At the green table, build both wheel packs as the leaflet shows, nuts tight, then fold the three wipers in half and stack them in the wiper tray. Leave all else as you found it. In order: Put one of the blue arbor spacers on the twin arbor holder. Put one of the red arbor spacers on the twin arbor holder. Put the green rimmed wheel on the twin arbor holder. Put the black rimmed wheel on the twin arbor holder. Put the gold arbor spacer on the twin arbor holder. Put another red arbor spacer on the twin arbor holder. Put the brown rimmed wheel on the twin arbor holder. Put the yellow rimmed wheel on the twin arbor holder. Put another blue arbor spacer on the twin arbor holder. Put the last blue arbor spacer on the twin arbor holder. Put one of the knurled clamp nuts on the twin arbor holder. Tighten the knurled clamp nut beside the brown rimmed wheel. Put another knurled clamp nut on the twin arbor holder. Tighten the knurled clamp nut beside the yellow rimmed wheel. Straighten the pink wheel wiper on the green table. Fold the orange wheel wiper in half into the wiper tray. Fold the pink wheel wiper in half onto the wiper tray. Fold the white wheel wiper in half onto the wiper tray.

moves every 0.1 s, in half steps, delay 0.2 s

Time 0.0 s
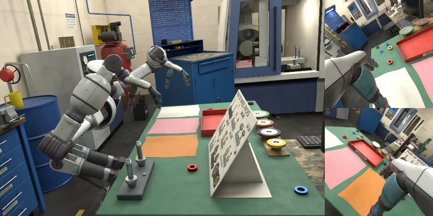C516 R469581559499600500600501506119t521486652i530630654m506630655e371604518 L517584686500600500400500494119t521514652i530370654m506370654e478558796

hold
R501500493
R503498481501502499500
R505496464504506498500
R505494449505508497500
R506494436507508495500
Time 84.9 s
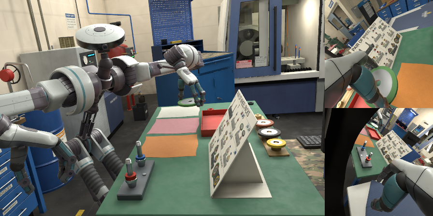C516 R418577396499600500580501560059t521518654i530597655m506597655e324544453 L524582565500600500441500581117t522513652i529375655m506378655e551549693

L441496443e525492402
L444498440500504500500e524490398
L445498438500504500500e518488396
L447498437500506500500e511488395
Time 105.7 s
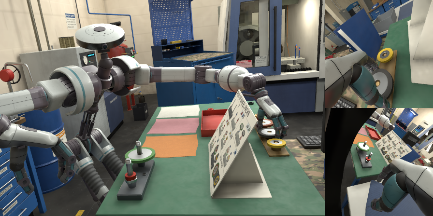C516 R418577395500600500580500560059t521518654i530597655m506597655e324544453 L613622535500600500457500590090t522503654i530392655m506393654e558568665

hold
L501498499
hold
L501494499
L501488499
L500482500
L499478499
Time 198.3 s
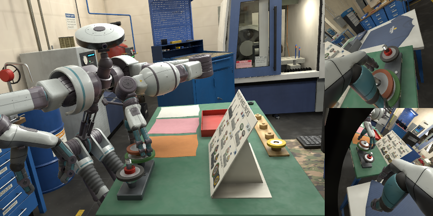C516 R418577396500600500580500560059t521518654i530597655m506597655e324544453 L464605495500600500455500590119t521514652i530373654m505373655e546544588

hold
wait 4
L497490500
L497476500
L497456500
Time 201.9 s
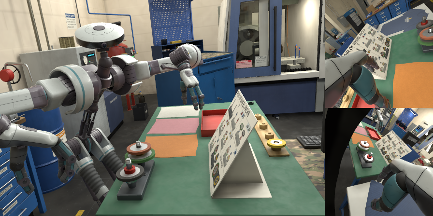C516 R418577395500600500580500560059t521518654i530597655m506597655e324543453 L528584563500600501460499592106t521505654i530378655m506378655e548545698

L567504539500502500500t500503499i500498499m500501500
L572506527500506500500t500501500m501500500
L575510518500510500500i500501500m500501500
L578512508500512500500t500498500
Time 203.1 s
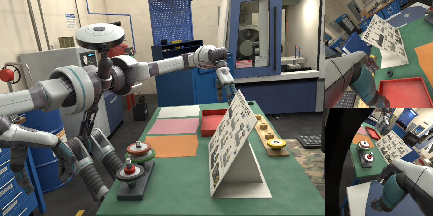C516 R418577396500600500580500560059t521518654i530597655m506597655e324544453 L575590576500600500476500597100t522501653i530381655m506382655e541551710

L580514494500510497500t500493501i500502501m500502500e518498468
L576514487501512499500t499500500i500499500m500500499
L571512477500512500500t500498500i500502500m500501500
L562516464500514500500t500496500i500504500m500502500
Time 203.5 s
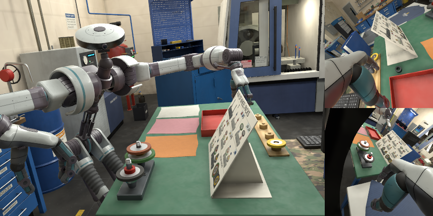C516 R418578396499600500580501560059t521518654i530597655m506597655e324544453 L592593575500600500483499599094t522497654i530383655m506383655e545552704

L554516452501514499500t500502500i500499500
L543516439500516497500m500501500
R499500499 L537514431500518497500i500500499e529506416
L531516426501518499500e527504409
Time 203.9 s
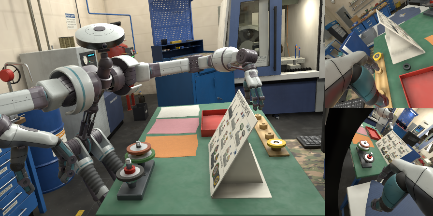C516 R418577396499600500580501560059t521518654i530597655m506597655e324544453 L606596568499600501494499600089t522495654i530386655m506385654e551554691

L529514422500516500500i500499500e523504408
L525516421499516499500t500502500i500501500
L521514422500516497500t500500499i500501500
L511512421501512499500t500499500
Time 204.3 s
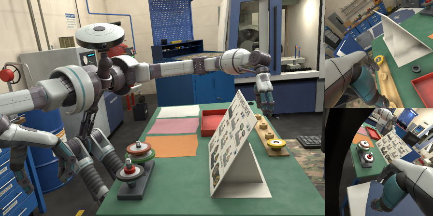C516 R418577395499600500580501560059t521518654i530597655m506597655e324544453 L613599553499600501506499600093t521498654i530385655m506385654e557555672

L504510420t500499500
L495508418e503498428
L488508417e500496433
L482506417e499494435
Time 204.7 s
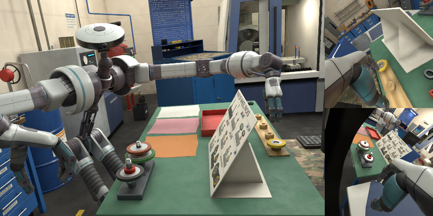C516 R418577395499600500580501560059t521518654i530597655m506597655e324544453 L616601537499600501515499599092t521498653i530386655m506385654e560557653

L483508420
L486504426499500499500
L488506436
L490506451
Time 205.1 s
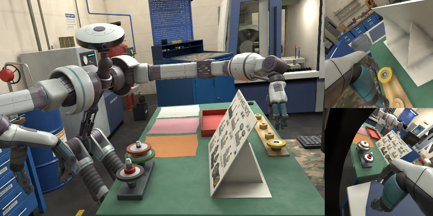C516 R418577395499600500580501560059t521518654i530597655m506597655e324544453 L613603520499600501515499599092t521498653i530386655m506385654e560556638

L492504466
L496500483
hold
hold
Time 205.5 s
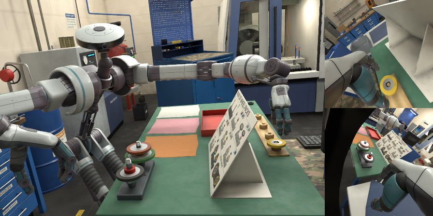C516 R418578395499600500580501560059t521518654i530597655m506597655e324544453 L611604509499600501515499599092t521498653i530386655m506385654e559557628

hold
L496506499
L494512498t500499500i500501500m500501500
L491520495t500497500i500502500
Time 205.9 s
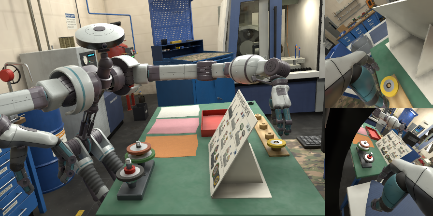C516 R418577396500600500580500560059t521518654i530597655m506597655e324544453 L611604508500600501515499599092t521498653i530386655m506385654e559557628

L490524494t500499500i500501500
L487530494t500498500i500502500m500501500e500508503
L488534495t500501500i501500500
L491534498i501500500
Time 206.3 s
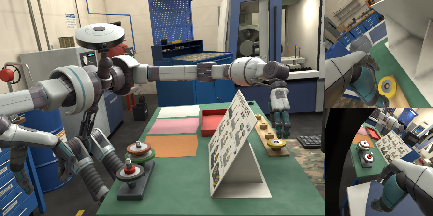C516 R418577395500600500580500560059t521518654i530597655m506597655e324544453 L609607507500600501515499599089t521497653i530387655m506386654e559559628

L496532499t500501500i500499500
L499524499
L500516500
L500508500
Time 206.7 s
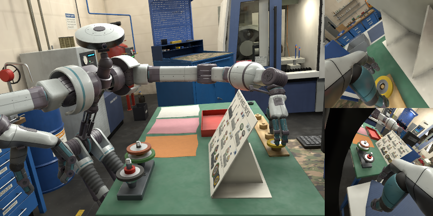C516 R418577395500600500580500560059t521518654i530597655m506597655e324544453 L607614506500600501515499599090t521497653i530387655m506387654e559562629

hold
hold
hold
L500502500
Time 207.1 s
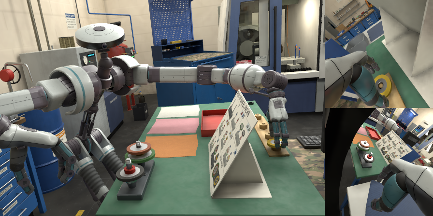C516 R418577395500600500580500560059t521518654i530597655m506597655e324544453 L607616506500600501515500599090t521497653i530387655m506387654e559563629

L500506500
L499512501
L499514501
L501512501
L501510501
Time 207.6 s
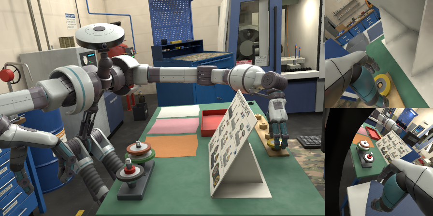C516 R418577395500600500580500560059t521518654i530597655m506597655e324544453 L607618506500600501515499599090t521497653i530387655m506387654e559564629

L500510500
L500510500
L500506500
hold
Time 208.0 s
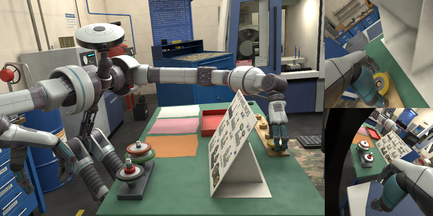C516 R418577395500600500580500560059t521518654i530597655m506597655e324544453 L607620507500600501515499599090t521497653i530387655m506387654e559565629

hold
Lt500499500i500502500m500502500
Lt500496500i500505500m500505500
Li500505500m500505500
Lt500496500i500505500m500505500
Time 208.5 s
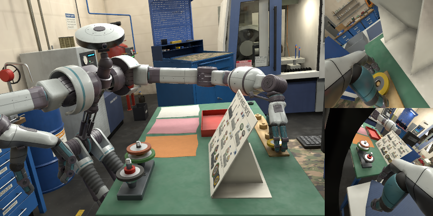C516 R418577395500600500580500560059t521518654i530597655m506597655e324544453 L607621507500600501515500599088t521497653i530388655m506388654e559566629

Lt500496500i500505500m500505500
Lt500496500i500505500m500505500
Lt500496500i500505500m500505500
Lt500501500i500505500m500505500
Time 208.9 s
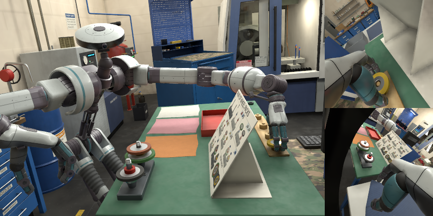C516 R418577395500600500580500560059t521518654i530597655m506597655e324544453 L607621507500600501515500599076t521492653i530395655m506395654e559566629

Li500505500m500505500
Li500505500m500505500
Li500505500m500505500
Li500501500m500501500
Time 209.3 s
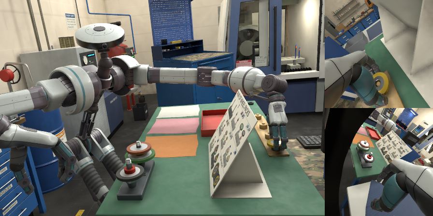C516 R418577395500600500580500560059t521518654i530597655m506597655e324544453 L607621507500600501515500599070t521492653i530401655m506401654e559566629

Lt500493500i500502500
Lt500487500i500505500m500501500
Lt501483499i500508499m500504499
Lt501486500m500505499
Lt501485499i500511498m500508498
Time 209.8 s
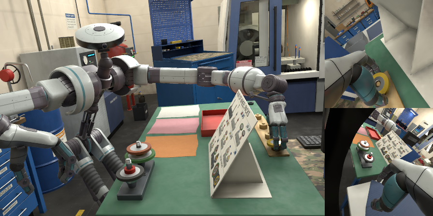C516 R418577395500600500580500560059t521518654i530597655m506597655e324544453 L607621507500600501515499599068t521490653i530403655m506402655e559566629

Lm500507499
hold
Lt501484499i499509499
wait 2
L500498500
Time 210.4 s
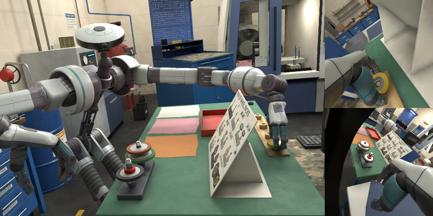C516 R418577395500600500580500560059t521518654i530597655m506597655e324544453 L607621507500600501515499599066t521490653i530404654m506403655e559566629

L500494500
L500490500
L500486500
L500484500e503486497
L500480500e503486497
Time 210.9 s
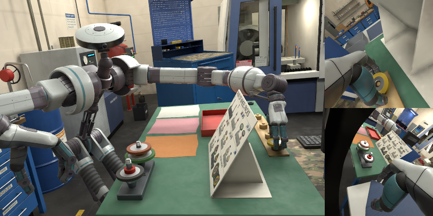C516 R418577395500600500580500560059t521518654i530597655m506597655e324544453 L607620507500600501515500599066t521490653i530404654m506403655e559565629

L501476501e501484501
L504472504
L509468505
L510468506
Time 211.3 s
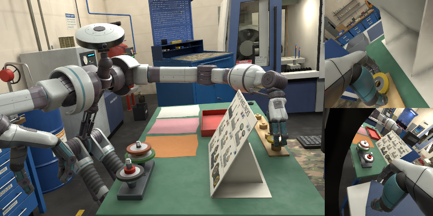C516 R418577395500600500580500560059t521518654i530597655m506597655e324544453 L607616507500600501515499599066t521490653i530404654m506403655e559563629

L507478504
L503492503
hold
hold
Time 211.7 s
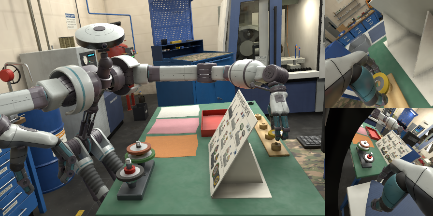C516 R418577395500600500580500560059t521518654i530597655m506597655e324544453 L609610508500600500515500599066t521490653i530404654m506403655e559560629

L503498511
L507494525
L510490543
L512488556500498500500
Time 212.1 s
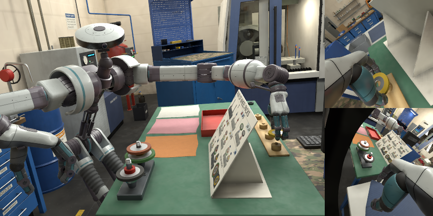C516 R418578395500600500580500560059t521518654i530597655m506597655e324544453 L609610508500600501515499599066t521490653i530404654m506403655e559560630

L517484568e505488563
L520482577500498500500
L520482580500498500500
L517482580
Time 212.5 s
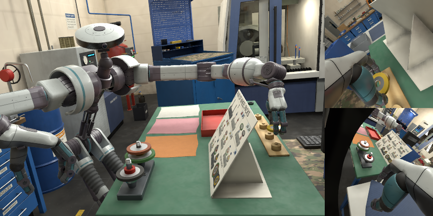C516 R418577395500600500580500560059t521518654i530597655m506597655e324544453 L612608519500600501514499599066t521490653i530404654m506403655e560559640

L512482580501498501500
L506480580501496501500e494488573
L497480578500492500500e491484583
L490478577500488500500
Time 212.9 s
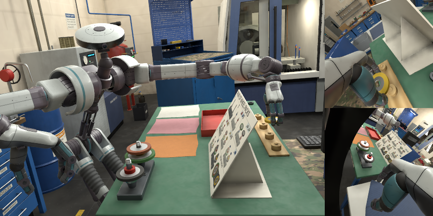C516 R418577395500600500580500560059t521518654i530597655m506597655e324544453 L615605536500600501512499599066t521490653i530404654m506403655e560558654

L479480578500486503500
L475480577500486503500
L470480575500486500500
L467478573500486500500e473484588
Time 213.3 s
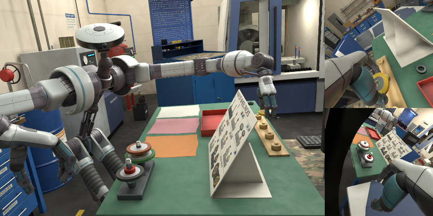C516 R418577395500600500580500560059t521518654i530597655m506597655e324544453 L613600552500600500504499600066t521490653i530404654m506403655e557556672

L463478569500486500500
L457480558500486503500
L449480546500486503500
L443482535501488501500
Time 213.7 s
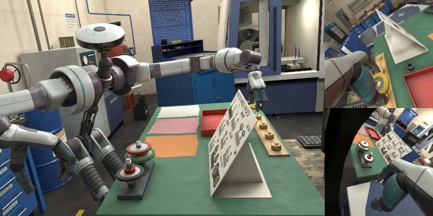C516 R418577396500600500580500560059t521518654i530597655m506597655e324544453 L607597568501600500494500600066t521490653i530404654m506403655e552554691

L433484524500488500500
L426484514500490500500e476488545
L420484509501490501500e479488535
L417482503501490501500e483492528
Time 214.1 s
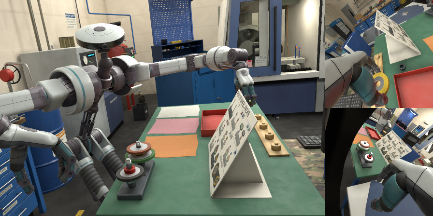C516 R418577395500600500580500560059t521518654i530597655m506597655e324544453 L595593575501600500484500599066t521490653i530404654m506403655e546552703

L416484501499490501500t500484499i500510499e484492524
L418486502499490501500e484492524
L416482501499488501500e486492522
L416484501501488501500e490494518
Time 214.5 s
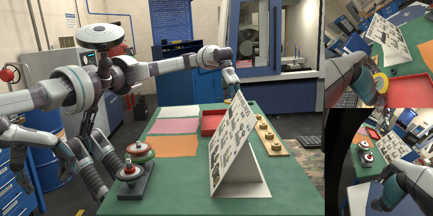C516 R418578395499600500580500560059t521518654i530597655m506597655e324544453 L577590577501600501477499597066t521490653i530404654m506403655e541550710

L416486501501490501500e492492512
L416484501501490501500
L419484498499490501500
L422486492499490501500
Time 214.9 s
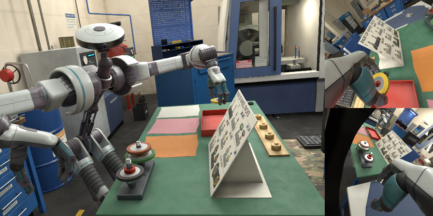C516 R418577396500600500580500560059t521518654i530597655m506597655e324544453 L560587577500600501469499595066t521490653i530404655m506403655e539549714

L428490482501492501500
L432492471501492501500
L438492458
L440494450e535484440
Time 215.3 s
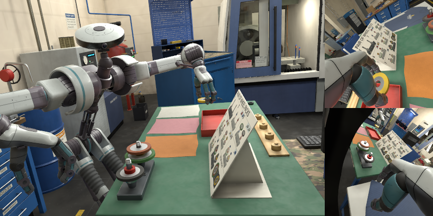C516 R418577396500600500580500560059t521518654i530597655m506597655e324544453 L544584575500600500462500592066t521490653i530404655m506403655e539548713

L446496441e540484425
L449498434e540482415
L451500429
L452496428
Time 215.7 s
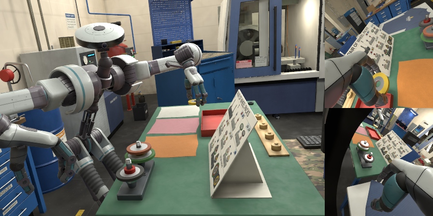C516 R418577396500600500580501560059t521518654i530597655m506597655e324543453 L531583565500600501460499592066t521490653i530404655m506403655e547545701

L452500431500498500500
L452498431e528486402
L452498431e523482402
L452498431e518486401
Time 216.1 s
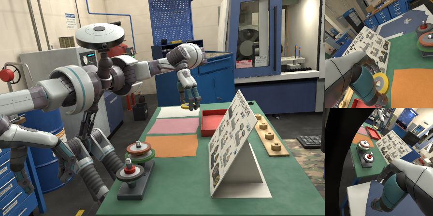C516 R418577395499600500580501560059t521518654i530597655m506597655e324544453 L521583550500600501459499591066t521490653i530404655m506403655e555543681

L449498431e515490401
L451498429e510488399
L452498431e504488399
L451500432499498501500e498488400
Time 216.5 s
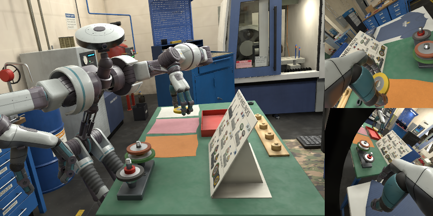C516 R418578395499600500580501560059t521518654i530597655m506597655e324544453 L511583536500600501459499591066t521490653i530404655m506403655e559540659

L452500431e494490401
L452500431e492490404
L452496431499500499500e487488406
L451498432e482490403
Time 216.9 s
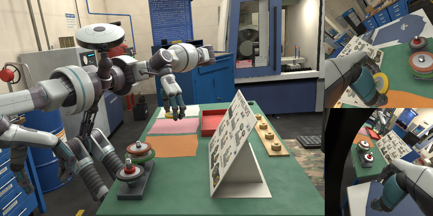C516 R418578396499600500580501560059t521518654i530597655m506597655e324544453 L501583521499600501458499591066t521490653i530404655m506403655e560537638

L451496432e479488406
L452500431e476490409
L452498431499498499500
L452498431
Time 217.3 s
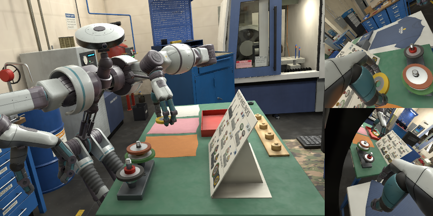C516 R418578395499600500580501560059t521518654i530597655m506597655e324544453 L491582506500600501458499591066t521490653i530404655m506403655e556535618

L451500432
L452500431e465496418
L452498431e460492422
L452496431499498501500e459492426
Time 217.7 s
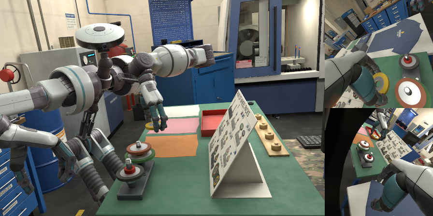C516 R418577395499600500580501560059t521518654i530597655m506597655e324544453 L482582492500600501457499590066t521490653i530404655m506403655e550534600

L451498432e456496426
L451498432e455496430
L452500433e455494436
L455506436
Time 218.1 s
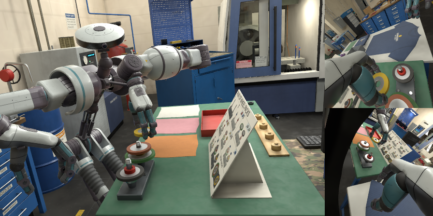C516 R418578395499600500580501560059t521518654i530597655m506597655e324544453 L472582477499600502456498590066t521490653i530404655m506403655e542532584

L460510440
L464518447499498499500
L472528462
L482534476
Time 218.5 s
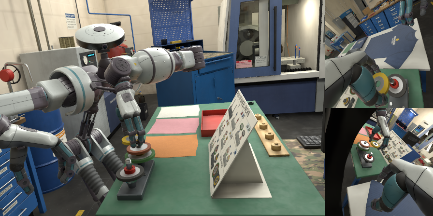C516 R418577395499600500580501560059t521518654i530597655m506597655e324544453 L462583463499600502456498590066t521490653i530404655m506403655e532532570

L494534489e494514492
Re500496500 L500528497e501510499
L500522503e503512500
Re501512499 L499528504e503518500
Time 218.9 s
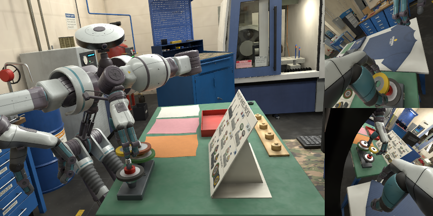C516 R418578395499600500580500560059t521518654i530597655m506597655e324543453 L458590457500600502455499589066t521490653i530404655m506403655e528536564

L500510497
L500504497
L500510503
hold
